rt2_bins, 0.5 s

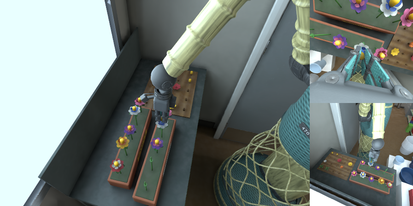R 685 -222 254, 1 -1 -100, -48 -88 0, 12. Base. Camera 808 222 912, -13 -62 -78, -97 22 -2

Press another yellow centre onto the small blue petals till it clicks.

0 128 128 111 128 128 128 255 128 128 128
